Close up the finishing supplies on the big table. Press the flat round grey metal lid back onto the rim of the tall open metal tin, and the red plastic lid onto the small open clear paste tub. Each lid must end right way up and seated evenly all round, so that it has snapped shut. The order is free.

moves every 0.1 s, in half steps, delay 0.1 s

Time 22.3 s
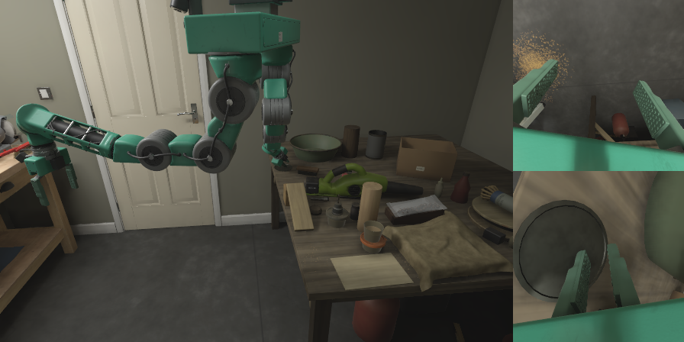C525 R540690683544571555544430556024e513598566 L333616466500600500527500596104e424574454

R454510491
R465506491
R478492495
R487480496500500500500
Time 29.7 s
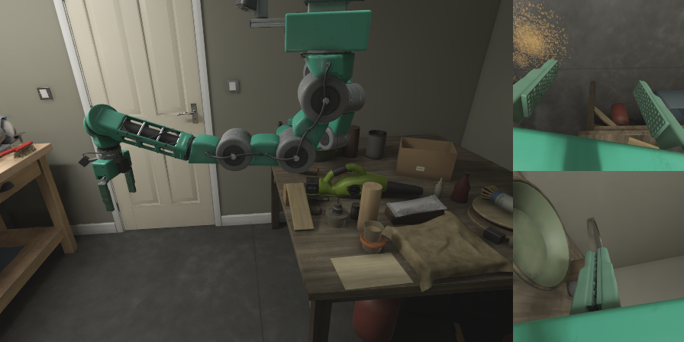C525 R562621680545501589500400501002e572597541 L391616455500600500520500598104e480574450

B431482512
B430481513
B428481514
B427481514
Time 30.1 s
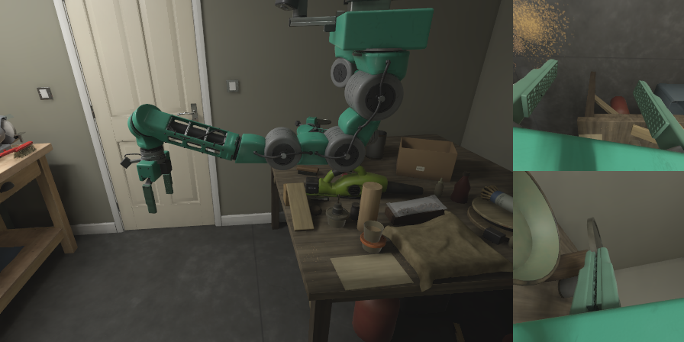C525 R586621682541501591500400501002e602597544 L425616451500600500516500599104e513574449

B428481513
B428481513
B428481513
B429481513
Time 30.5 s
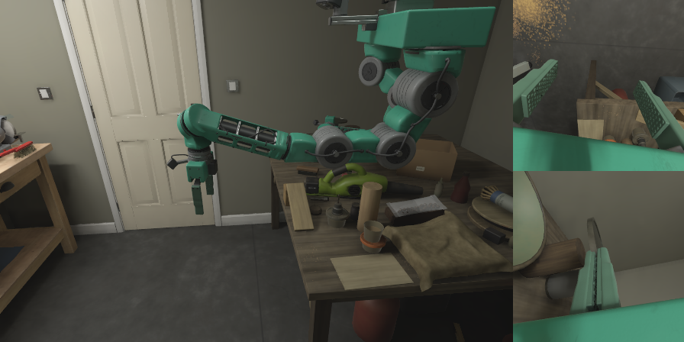C525 R611621685538501593500400501002e632597548 L459616448500600500512500599104e547574450

B432482513
B433482513
B436483512
B440484511
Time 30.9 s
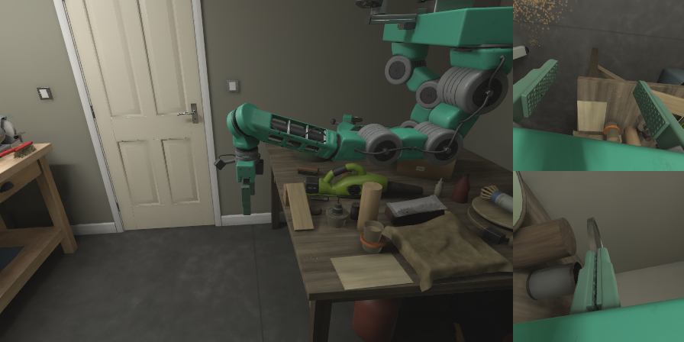C525 R635621689534501594500400501002e661597553 L492616446500600500509500600104e580574451

B443485510
B446486510
B450487509
B455489508
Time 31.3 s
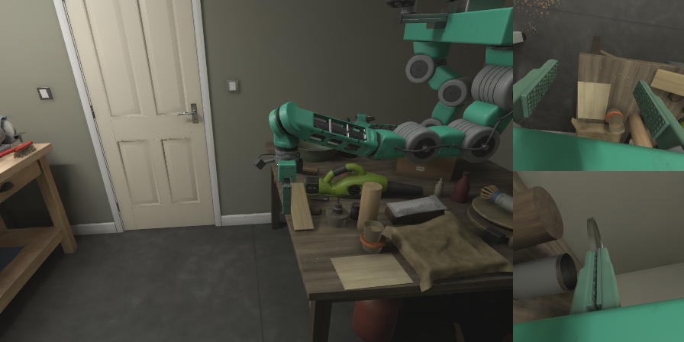C525 R654621693531501595500400501002e685597558 L519616446500600500506500600104e607574454

B459490507
B465491507
B470492506
B476494505
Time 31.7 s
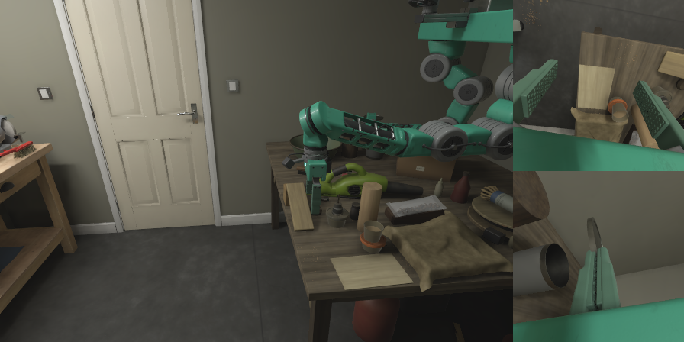C525 R667621696529501596500400501002e702597562 L537616446500600500503500600104e627574456

B481495503
B487497502
B493498501
hold
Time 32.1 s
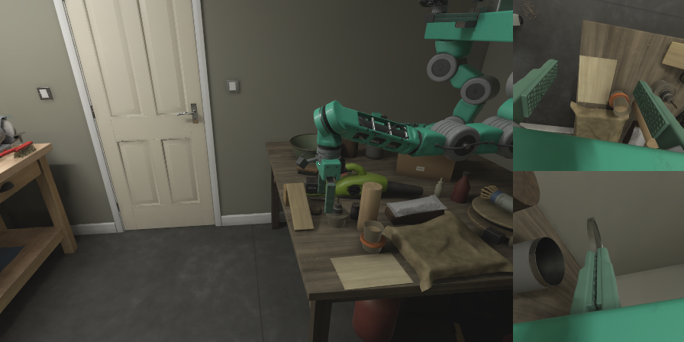C525 R673621697528501596500400501002e710597564 L545616446500600500503500600104e636574457

hold
hold
hold
hold
R505524510
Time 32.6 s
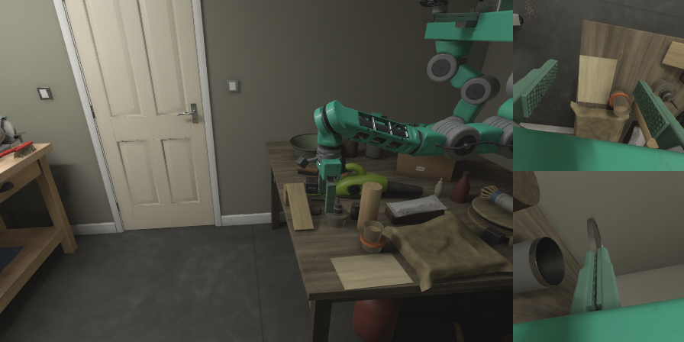C525 R673621697528501596500400501002e711597564 L545616446500600500503500600104e636574457

R512548522
R518568528
R516574527
R514580523500500500500
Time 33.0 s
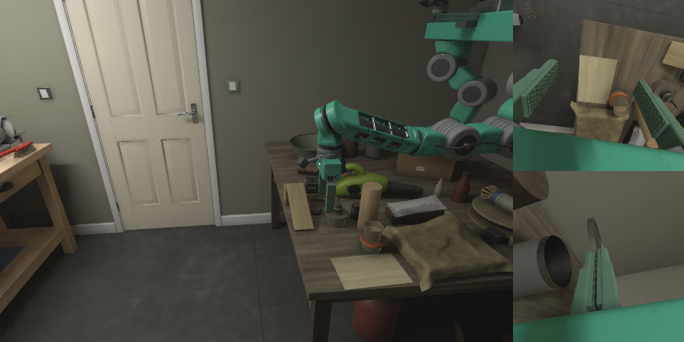C525 R675629701528500596500400500002e708600566 L545616446500600500503500600104e637574457

R510578518
R506566509
R503550502
R500532500e497516505 Le500498500
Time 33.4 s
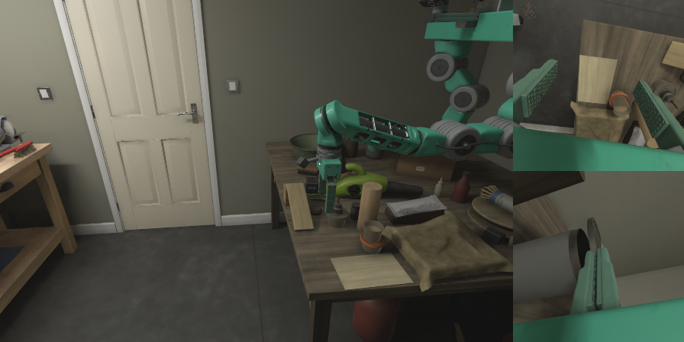C525 R677645705528500596500400500002e704605571 L545616446500600500503500600104e637574457

R500520500500500500510
R500508500500500500506
hold
hold
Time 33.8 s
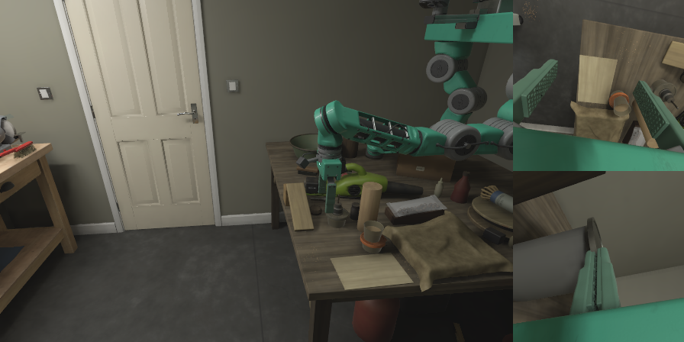C525 R677649705528500596500400500004e703607572 L545616446500600500503500600104e637573457

hold
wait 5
R498500499
hold
R498500499
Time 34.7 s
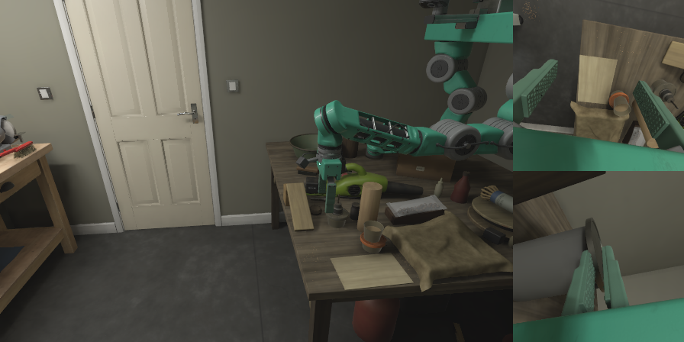C525 R677649705528500596500400500012e703607572 L545616446500600500503500600104e637573457

hold
hold
R497502486
R492502471
R490502463
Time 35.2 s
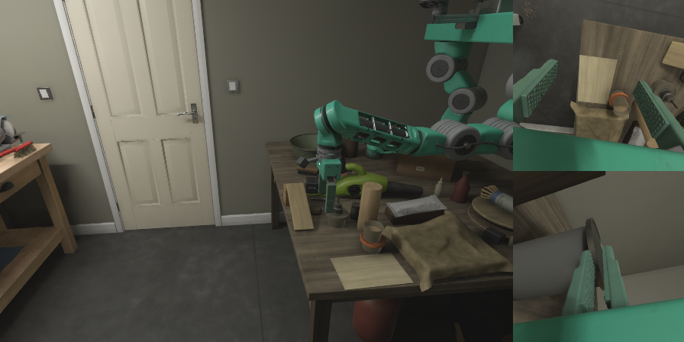C525 R677649703528500596500400500012e704607571 L545616446500600500503500600104e637573457

R490498468499500502488
R493492481491500504500
R498490492481500504500
R500484500471500508500
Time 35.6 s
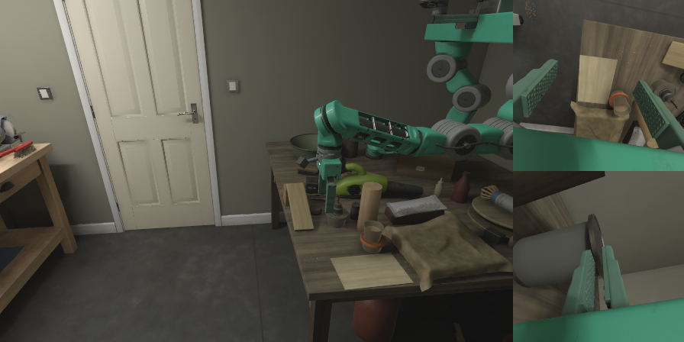C525 R675649697528505596502400505012e707605568 L545616446500600500503500600104e637573457

R500484500466500509500
R500480500465500511500
R500482500465500511500
R501482503464500513500
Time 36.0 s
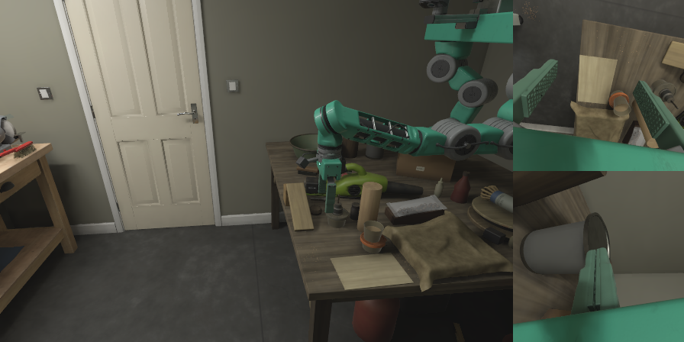C525 R675645697527529592508404527000e709600565 L545616446500600500503500600104e637573457

R501484506462500512500
R504486509463500510500
R503488514463500510500
R503492514462500512500
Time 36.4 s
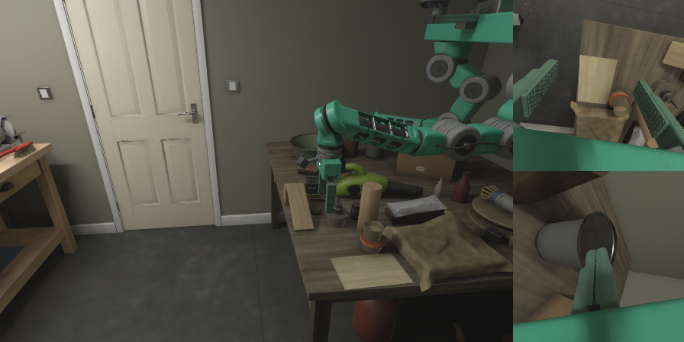C525 R675642699524553581515415551000e707594565 L545616446500600500503500600104e637573457

R504492517462500512500
R504496517463500510500
R503496518463500510500
R504496517462500512500
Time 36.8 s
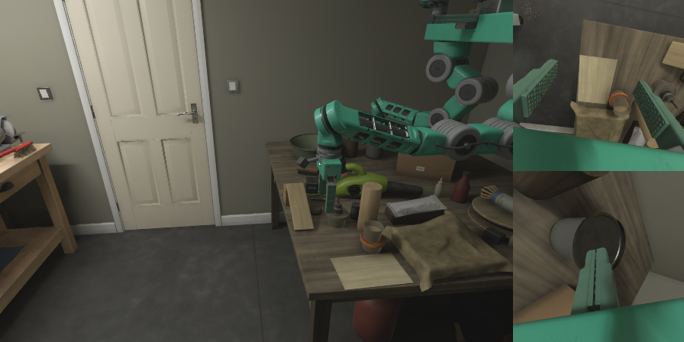C525 R676641702519574565521432571000e701591572 L545616446500600500503500600104e637573457

R505494518464500513500
R507494516465500511500
R505494515465500511500
R503492514469500509500
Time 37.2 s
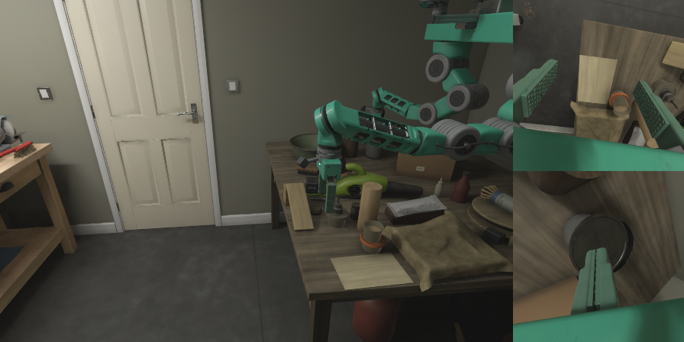C525 R677640706513589544525454585000e696588585 L545616446500600500503500600104e637573457

R503492511475500506500
R501496503485500505500
hold
hold
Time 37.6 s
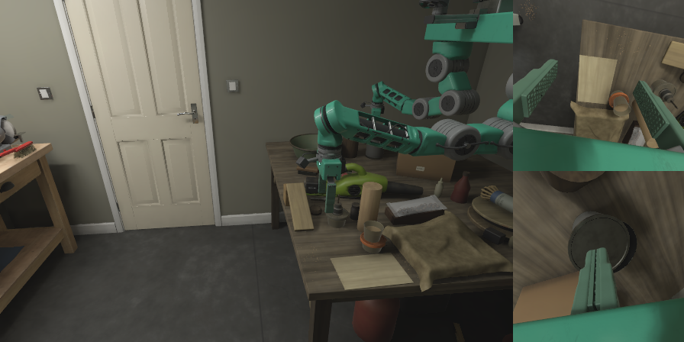C525 R678639707508595530527469591000e694585596 L545616446500600500503500600104e637573457

hold
hold
R514532509
R524562515
R523572512
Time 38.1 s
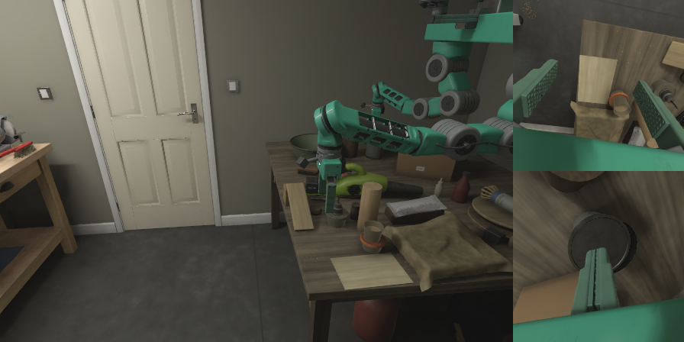C525 R678640708508595530527469591000e694585596 L545616446500600500503500600104e637573457

R512556507
R504538500
R503524499
R507508504
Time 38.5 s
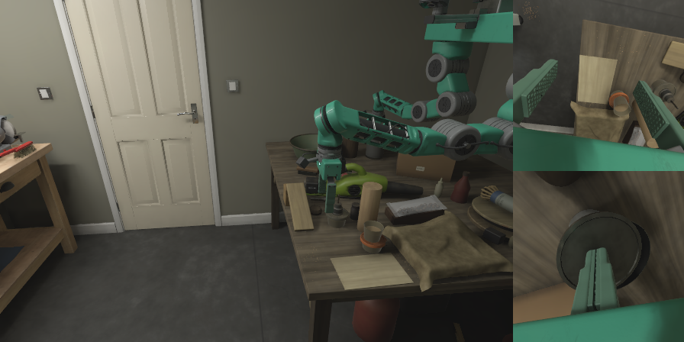C525 R681653709508595530527469591000e694589598 L545616446500600500503500600104e637573457

R511504509
R517506511
R519504512
R517504511
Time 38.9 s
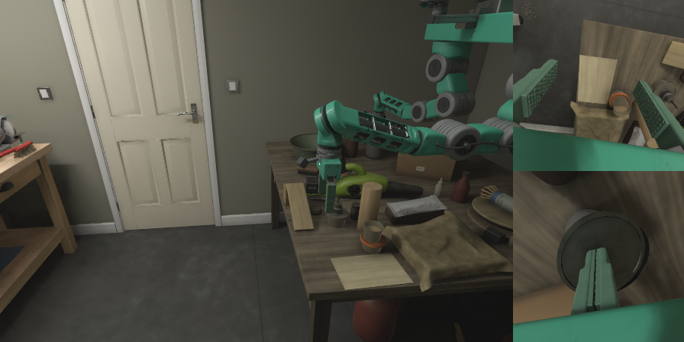C525 R683653711508595530527469591000e694589599 L545616446500600500503500600104e637573457

R514502509
R508494505
R506488506
R515488514
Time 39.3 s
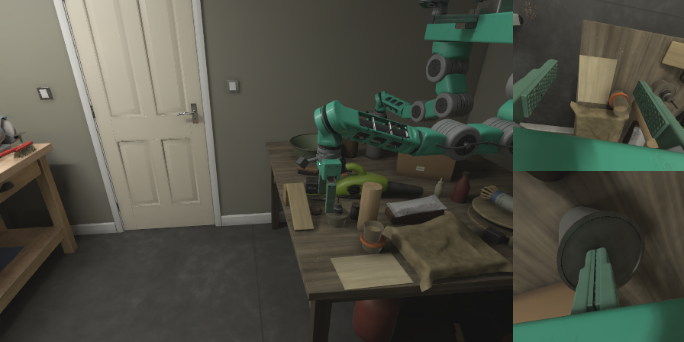C525 R686653713508595530527469591000e694589601 L545616446500600500503500600104e637573457

R524494522
R520498517
R507500507
hold
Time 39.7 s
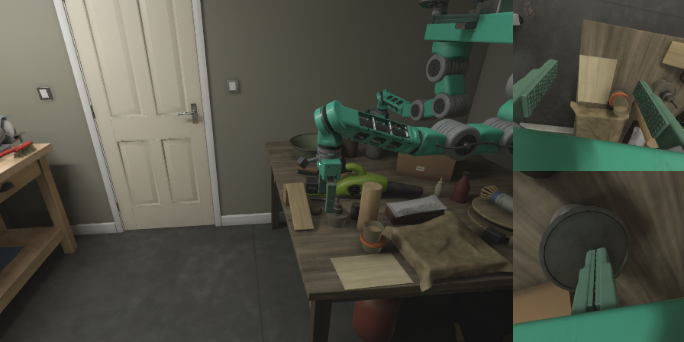C525 R689652716508595530527469591000e694588603 L545616446500600500503500600104e637573457

hold
hold
R500504500
R499508497
R499512494
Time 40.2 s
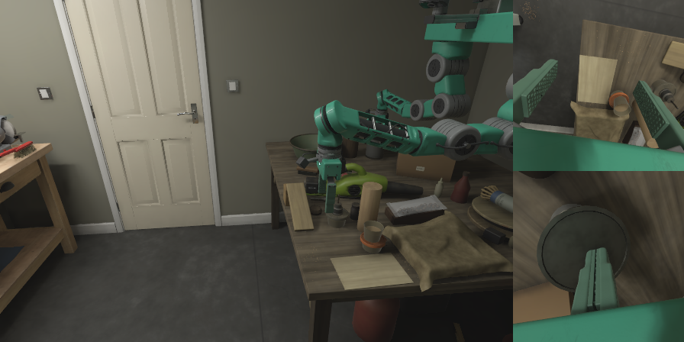C525 R689652716508595530527469591000e694589603 L545616446500600500503500600104e637573457

R500514493
R502514494
R502518494
R501522491
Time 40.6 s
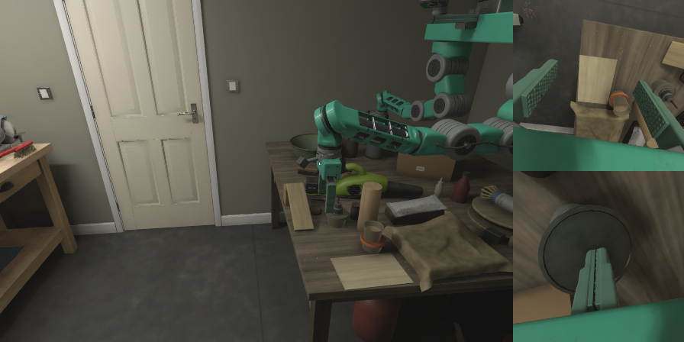C525 R689653716508595531527468591000e694589602 L545616446500600500503500600104e637573457

R502526489
R501530487
R502534485
hold
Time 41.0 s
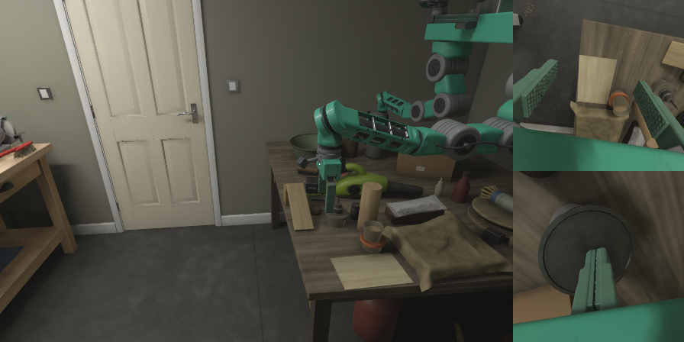C525 R689654716508595532527467591000e695589601 L545616446500600500503500600104e637573457

R502534485
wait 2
R501504491496500500540
R500470496496500500540
R496430495498500499540e498498503 Le500498500
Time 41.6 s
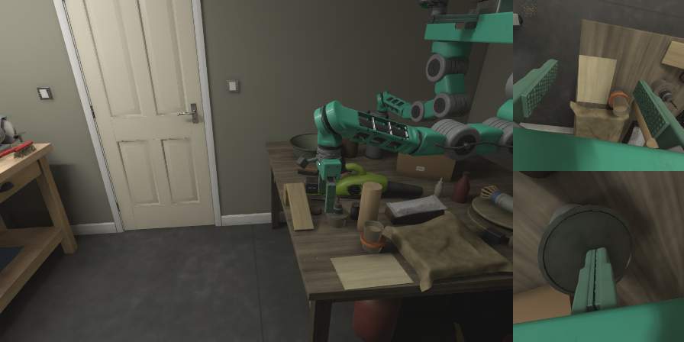C525 R689654715508595531527468591000e695589601 L545617446500600500503500600104e637574457

R488400493500498500540
R465420462496494500540
R442454430493488500540
R425488413488484500540
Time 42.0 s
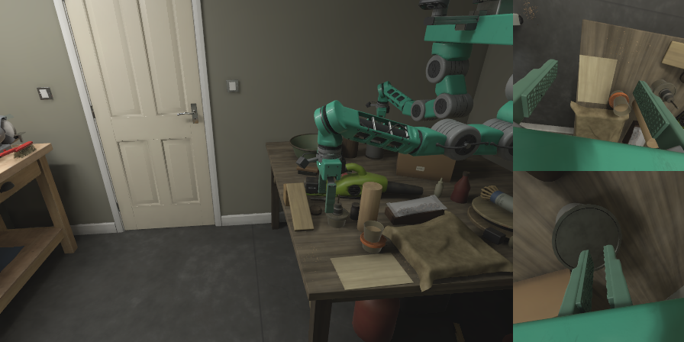C525 R686638712508595530526469592020e694588600 L545616446500600500503500600104e637573457

R423502409487480499540
R421506408487478499540
R421510408486478500540
R421510408486478500538
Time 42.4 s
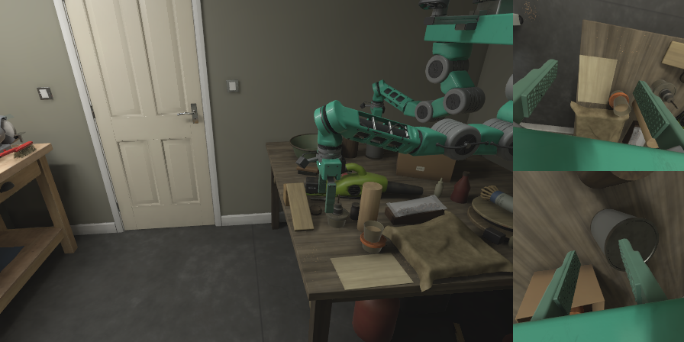C525 R671637694505597524513476596056e695587589 L545616446500600500503500600104e637573457

R423510409486476500500
R424514407486476500500
R423522409485478502500
R424532410486480500500
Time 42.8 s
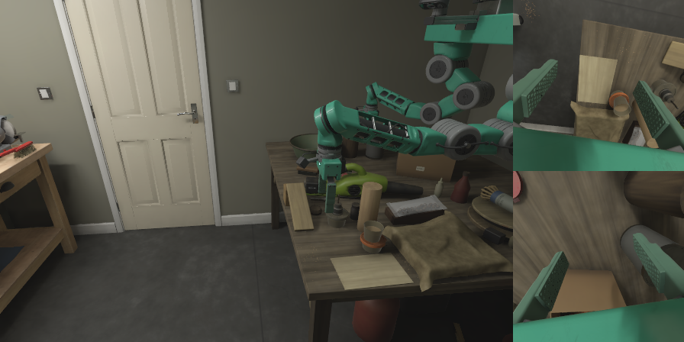C525 R656639675502599515497485599092e697587582 L545616446500600500503500600104e637573457

R428542415488482500500
R432552420490486501500
R435560423492488502500
R440570429493490500500
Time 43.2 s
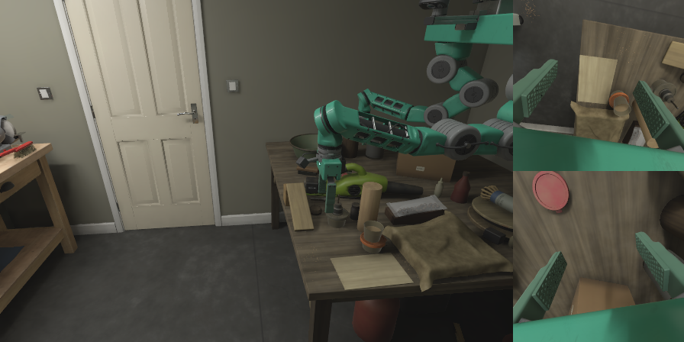C525 R641648658501600507485493599094e699588579 L545616446500600500503500600104e637573457

R444578432494490501500
R446582435494490501500
R450580440493490503500
R459566453494492501500
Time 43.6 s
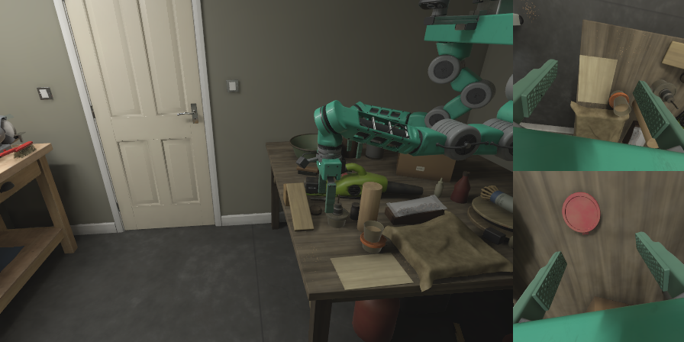C525 R629663644501600503478497597094e700593580 L545616446500600500503500600104e637573457

R472548466
R485524483499498502500
R494508494
hold
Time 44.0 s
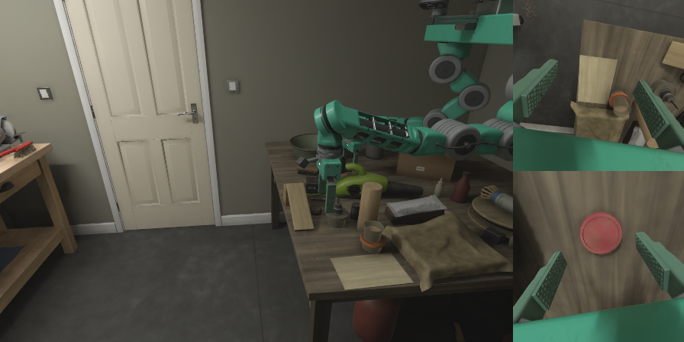C525 R623673637500600501474500597094e698596581 L545616446500600500503500600104e637573457

hold
R507528504
R512558507
R513582506
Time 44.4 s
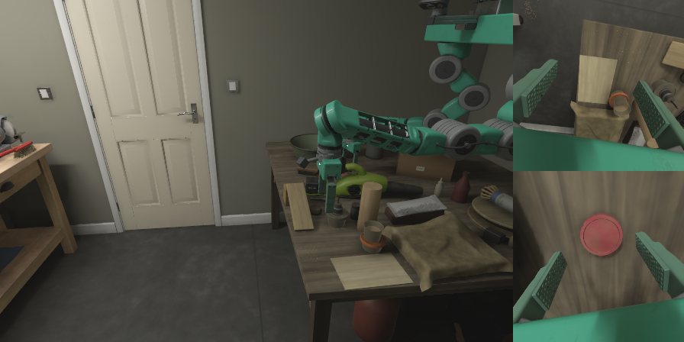C525 R623675637500600500474499597094e699596581 L545616446500600500503500600104e637573457

R508582505
R505564503
R502540501500500500473
R499520502
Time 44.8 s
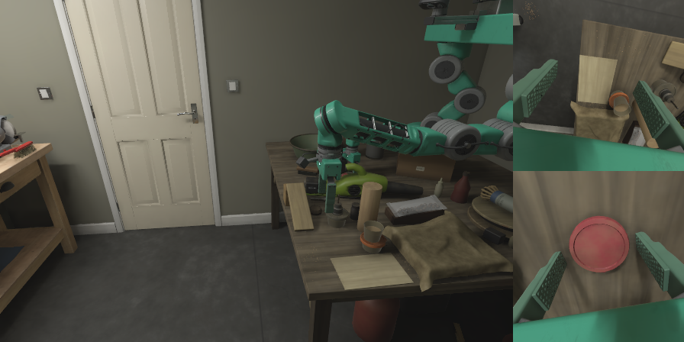C525 R625691638500600500474500597094e697601582 L545616446500600500503500600104e637573457

R500510500
hold
hold
hold
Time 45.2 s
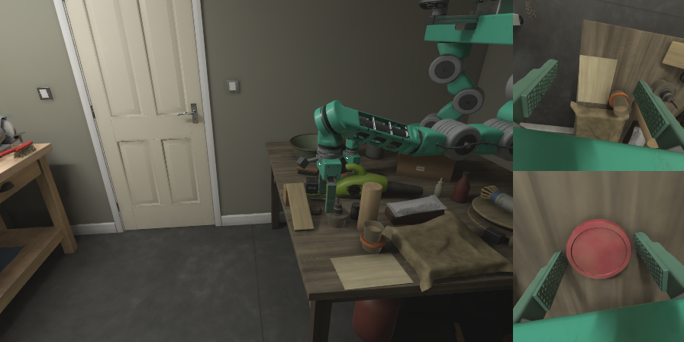C525 R625693638500600500474500597090e697601583 L545616446500600500503500600104e637573457

hold
hold
hold
R500468500
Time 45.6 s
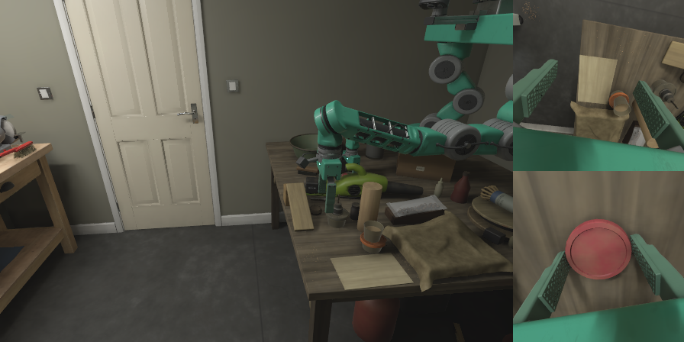C525 R625693638500600500474500597081e697601583 L545616446500600500503500600104e637573457

R498434499
R492404495
R489396488
R478388482500496500500
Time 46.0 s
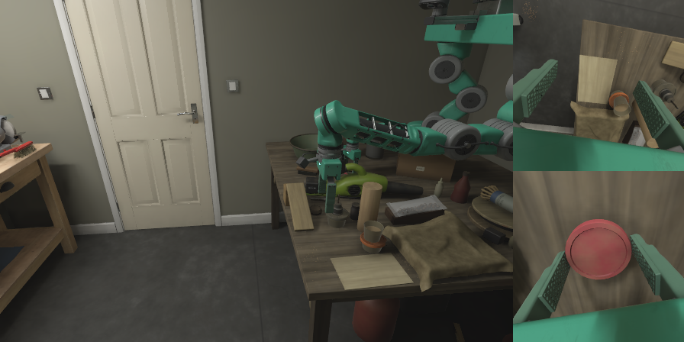C525 R625682637500600500474500597081e699599581 L545616446500600500503500600104e637573457

R473390476498492499500
R465394466498486499500e494482506
R459398460498482499500e487492509
R452404453498480499500e481502512 Le500500500
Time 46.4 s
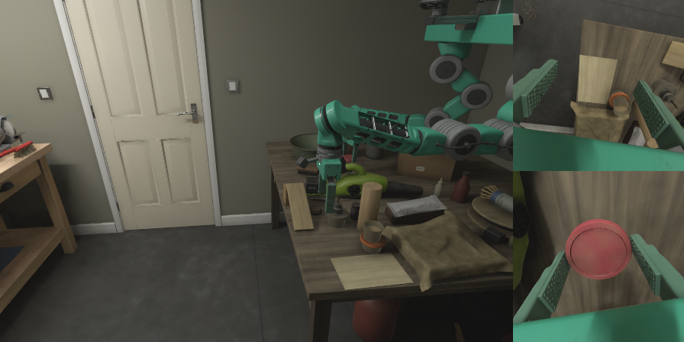C525 R620660633500600500469499595081e699594581 L545616446500600500503500600104e637573457

R448410448498478499500e474496515
R446416440500478500500e470488514
R446424433500478500500e466490512
R443440422498476499500e463492510
